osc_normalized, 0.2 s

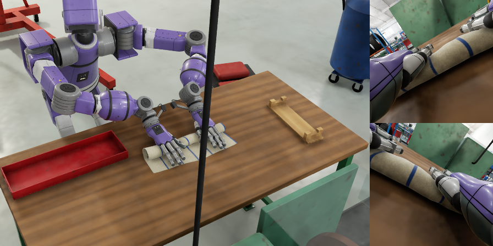R 654 91 846, 37 9 -92, 93 -5 37, 30, tips 57 104 74, 27 143 96, 4 153 102, -18 141 102. L 659 240 847, 37 -12 -92, -93 -1 -37, 29, tips 56 -104 74, 27 -143 97, 5 -153 102, -18 -142 100. Base. Camera 1791 -622 2065, -65 44 -62, 54 84 4

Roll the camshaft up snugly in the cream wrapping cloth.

[0.160, 0.001, -0.014, -0.003, -0.024, 0.002, 0.38, 0.000, 0.000, 0.000, 0.000, 0.000, 0.000, 0.000, 0.000, 0.000, 0.000, 0.024, -0.020, 0.159, -0.004, -0.009, 0.005, -0.018, 0.008, 0.37, 0.008, 0.005, 0.005, 0.000, 0.000, 0.000, 0.000, 0.000, 0.000, 0.001, -0.007, -0.009, -0.002, 0.000, 0.000]
